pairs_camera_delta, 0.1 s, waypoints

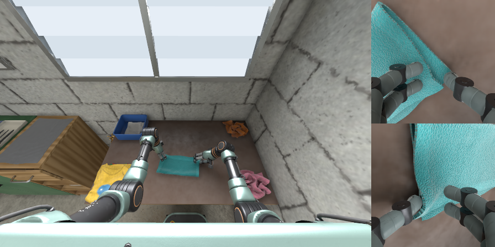R 85 250 822, -56 50 66, -83 -41 -39, 25, tips 0 -22 145, 12 21 146, -12 21 146. L -162 222 844, 14 71 69, -56 -52 65, 24, tips 0 21 145, 12 -20 146, -12 -20 147. Base. Head 0 50. Camera 826, 0 -64 -77

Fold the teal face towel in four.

R: position x=+2 y=-1 z=-2 rotation rx=+0.6 ry=-0.3 rz=+0.2 grip=+1 thumb thumb_x=+0 thumb_y=+0 thumb_z=+0 index index_x=+0 index_y=+0 index_z=+0 middle middle_x=+0 middle_y=+0 middle_z=+0 | L: position x=+0 y=-1 z=-2 rotation rx=+0.3 ry=+0.3 rz=-0.3 grip=+1 thumb thumb_x=+0 thumb_y=+2 thumb_z=+0 index index_x=+0 index_y=+0 index_z=+0 middle middle_x=+0 middle_y=-2 middle_z=+0 | base forward=+0 left=+0 turn_left=+0.0 | head pan=+0.0 tilt=-0.9
